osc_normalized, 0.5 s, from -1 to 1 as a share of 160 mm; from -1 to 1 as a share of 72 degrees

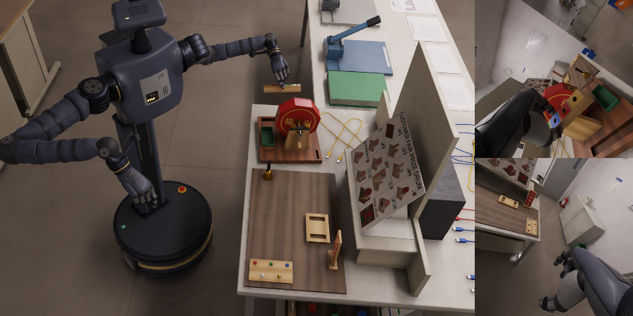R 449 -293 324, -1 0 -100, 97 25 0, 46, tips 15 5 125, 15 88 125, 6 44 74, -10 40 66, -21 39 59. L 225 604 219, 53 2 -85, -67 63 -40, 10, tips 15 -29 124, 15 -63 125, 6 -45 63, -10 -43 56, -22 -42 51. Base. Camera 1352 -715 1535, -50 47 -73, 67 75 2

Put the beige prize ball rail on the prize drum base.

[0.000, 0.000, 0.000, 0.000, 0.000, 0.000, 0.04, 0.000, 0.000, 0.000, 0.000, 0.000, 0.000, 0.000, 0.000, 0.000, 0.000, 0.000, 0.000, 0.000, 0.000, 0.000, 0.068, -0.047, -0.655, 0.002, -0.007, 0.000, 1.00, 0.000, 0.000, 0.000, 0.000, 0.000, 0.000, 0.000, 0.000, 0.000, 0.000, 0.000, 0.000, 0.000, 0.000, 0.000, 0.000, 0.000, 0.000]
